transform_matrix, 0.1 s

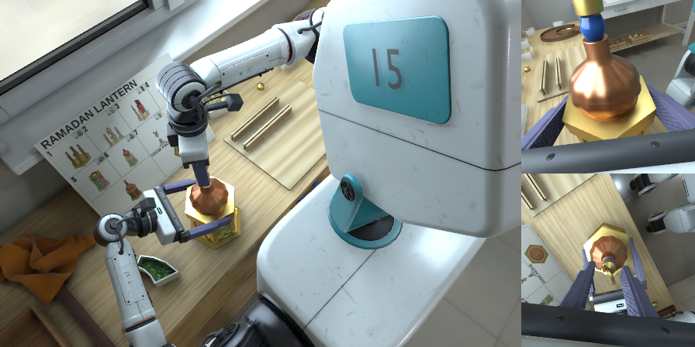R 403 53 289, 0 0 -100, -83 56 0, 44. L 401 45 133, -19 -89 -42, -98 21 0, 119. Base. Camera 18 248 978, 37 -35 -86, -69 -72 0
right matrix: -0.564 -0.826 0.001 0.403 -0.826 0.564 0.000 0.053 0.000 -0.001 -1.000 0.289; gripper: 0.044
left matrix: -0.089 -0.977 -0.194 0.401 -0.408 0.213 -0.888 0.045 0.909 0.000 -0.418 0.133; gripper: 0.119
base: 0.000 0.000 0.000

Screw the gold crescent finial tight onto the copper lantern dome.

right matrix: -0.562 -0.827 -0.002 0.403 -0.827 0.562 0.002 0.052 -0.001 0.003 -1.000 0.289
left matrix: -0.088 -0.977 -0.195 0.400 -0.412 0.214 -0.886 0.046 0.907 0.002 -0.422 0.129; gripper: 0.109
